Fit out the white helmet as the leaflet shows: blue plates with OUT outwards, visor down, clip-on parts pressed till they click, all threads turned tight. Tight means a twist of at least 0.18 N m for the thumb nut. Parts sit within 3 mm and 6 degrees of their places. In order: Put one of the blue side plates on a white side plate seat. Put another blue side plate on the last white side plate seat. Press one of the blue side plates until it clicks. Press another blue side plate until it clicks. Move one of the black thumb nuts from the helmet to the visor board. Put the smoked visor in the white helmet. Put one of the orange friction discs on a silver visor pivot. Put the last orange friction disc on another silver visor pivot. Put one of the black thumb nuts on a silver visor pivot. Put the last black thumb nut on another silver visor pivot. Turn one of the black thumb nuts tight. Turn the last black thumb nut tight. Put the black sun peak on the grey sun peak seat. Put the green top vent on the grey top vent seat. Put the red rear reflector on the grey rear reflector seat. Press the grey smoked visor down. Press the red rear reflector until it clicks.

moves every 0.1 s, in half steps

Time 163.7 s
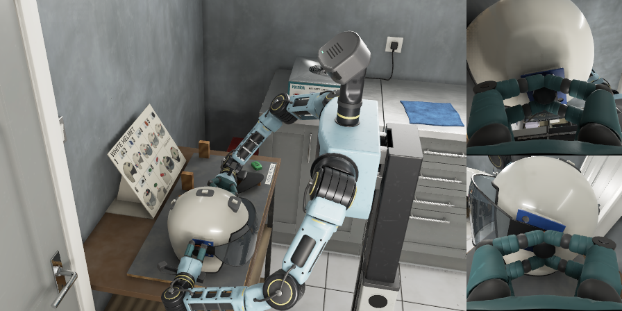C531 R490764608479500402406472520000t519494608i519506608m481506608r481494608e551706670 L476764545522501598530405494000t519506608i519494608m481495608r481507608e535737478

R502498501468500354500 L503498499527500612500
R502498501469500357500 L503498499517500570500
R502498501475500387500
R503500499485500431500 Li500507495m500506495r500493495
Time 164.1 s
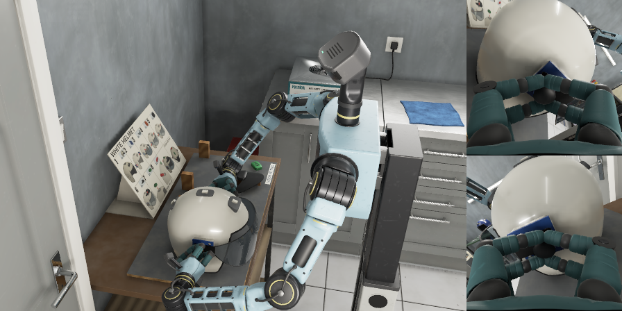C531 R490764608480500402414548518000t519494608i519506608m481506608r481494608e548704669 L476764545522500598571431485000t519506608i519494608m481495607r481507608e535738479

Li500508495m500507495r500492495
hold
Lt500497498i500506496m500504497r500494496
hold
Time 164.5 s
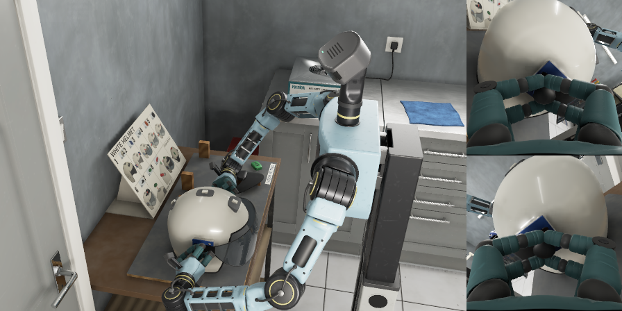C531 R490764608480500402422560517000t519494608i519506608m481506608r481494608e548703668 L476764545522500598572432484000t519506608i519494608m481495608r481506608e535738479

R504498501 Lr500494496
hold
Rr500507495 Lt500497498i500506496r500495496
Rt500501498i500498497m500497497r500502497 L503498499t500501499i500501498m500500498r500499498
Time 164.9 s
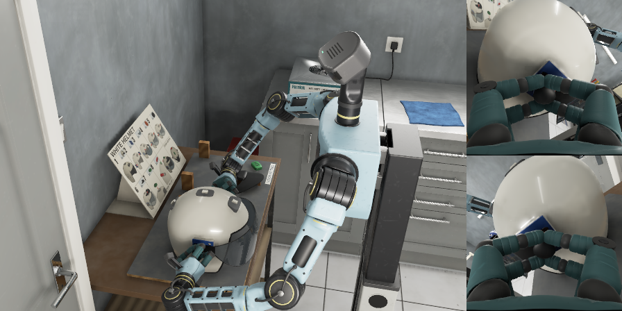C531 R490764608480500402422560517000t519494608i519506608m481506608r481494608e548703669 L476764545522500598572432484000t519506608i519494608m481495608r481507608e535738479

Rt500494500i500506500m500505500r500494500 Lt500507501i500494500m500493501r500506500
Rt500490501i500510501m500510501r500489501 Lt500511501i500490501m500489501r500510501
Rt500490501i500510502m500510501r500489502 Lt500510501i500489501m500489501r500510501
Rt500493501i500509502m500508501 Li500491501m500491501r500507501
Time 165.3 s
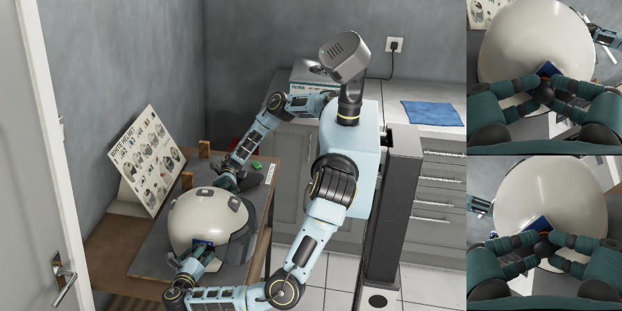C531 R490764608480500402422560517013t519485609i519514608m481514609r481486609e548703669 L476764544522500598572432485013t519516609i519486609m481486609r481515609e535738479

Rt500498500i500504500m500503500 Lt500502500i500496500m500496500r500503500
Ri500501500r500499500 Li500499500m500499500
R503500499503500510500i500499500e493498495 L503500499497500490500i500501500m500501500
R503500499510500548500 L503498499489500454500
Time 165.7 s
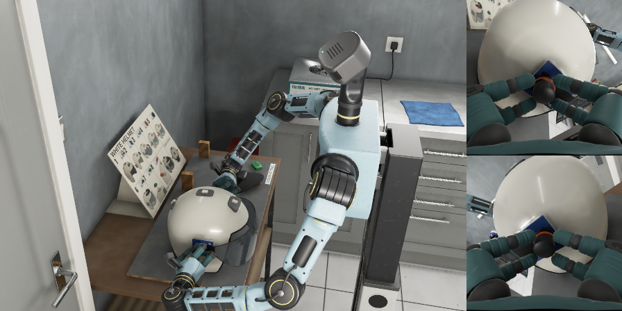C531 R490764608480500402422560517019t519483609i519518609m481517609r481482609e548703669 L476764544522500598572432485019t519518609i519482609m481482609r481517609e535738479

R503498499520500590500 L503498499480500410500
R503498499527500623500 L502498501473500377500
R503498499531500637500 L502500501467500362500
R503500499531500641500 L503500499466500360500
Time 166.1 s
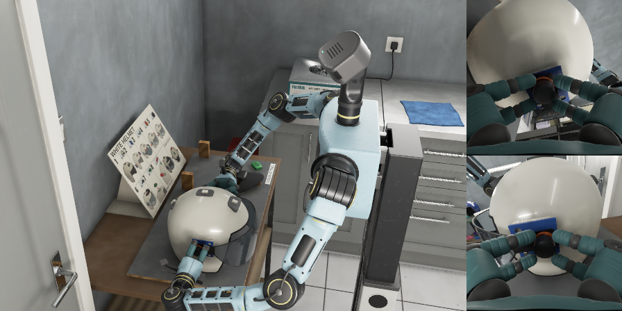C531 R490764608479500402402507521018t519483609i519517609m481517609r481483609e550705669 L476764544522500598524403495018t519518609i519483609m481483609r481518609e534737478

R502498501533498644500e512516502 L503498499465500357500
R502498501532498646500 L503498499465500357500
R502498501532498646500 L503498499466500355500
R501500498530500645500 L503500499466498355500
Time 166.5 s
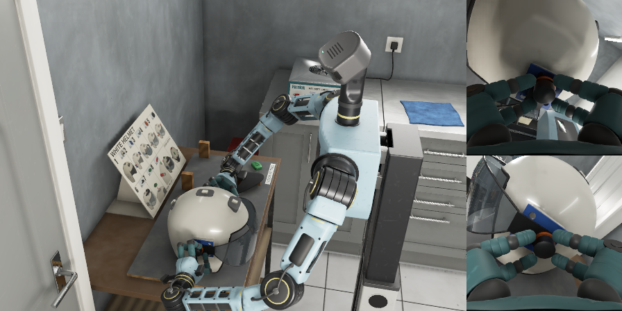C531 R490764608480500402428432515018t519483609i519517609m481517609r481483609e552707670 L476764544522501598448415512018t519518609i519483609m481483609r481518609e533735475

R503500499531500643500 L503500499467498358500
R503500499533500644500e513514500 L503498499467498358500
R502498501533500644500 L501498498467500358500
R502498501533500644500 L502498501466500355500
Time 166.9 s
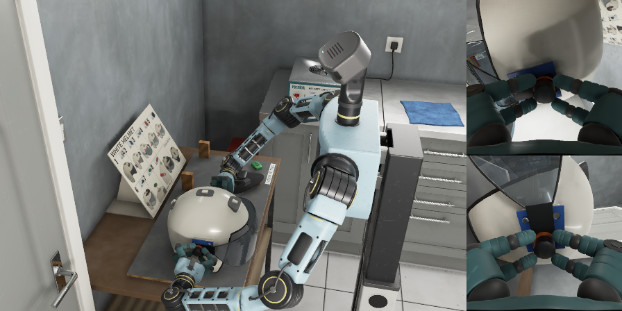C531 R490764608480500402498400500018t519483609i519517609m481517609r481483609e555710670 L476764544522500598404480521018t519518609i519483609m481483609r481518609e532733472

R502498501533500644500 L500500500466500355500
R503498499532500646500 L502498501466500355500
R503498499532500646500 L503498499467500358500e490490492
R503500499533500644500e510516497 L503498499467500358500
